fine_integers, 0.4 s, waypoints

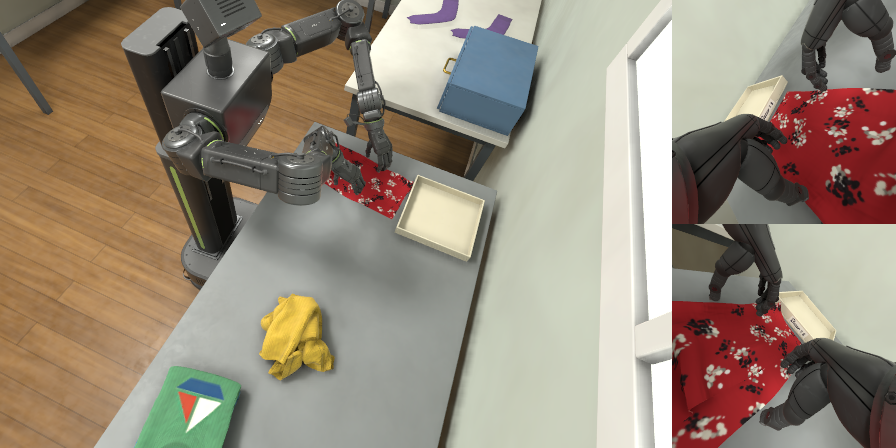R 424 38 845, 1 0 -100, 99 16 1, 58, tips 12 4 105, 18 75 105, 3 75 105, -11 75 103, -23 74 92. L 476 168 843, 1 -1 -100, -78 63 -1, 59, tips 12 -4 105, 18 -75 106, 3 -75 105, -11 -75 102, -23 -76 91. Base. Camera 553 -722 1797, -10 53 -84, 94 33 10
42432,3830,84469,20326,23820,147,5847,1224,372,10455,1788,7477,10539,306,7481,10543,-1078,7527,10253,-2257,7440,9184,47634,16816,84257,-13539,28229,-173,5890,1241,-361,10482,1751,-7497,10578,332,-7526,10513,-1079,-7544,10241,-2333,-7576,9143,0,0,0

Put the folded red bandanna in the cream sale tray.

42857,4389,81782,20883,23287,133,5966,1226,381,10452,1784,7513,10536,309,7529,10544,-1074,7573,10251,-2301,7772,9078,45716,17187,81877,-15241,27357,-170,6028,1245,-281,10480,1748,-7555,10575,336,-7598,10512,-1075,-7605,10239,-2330,-7707,9151,-4,23,1
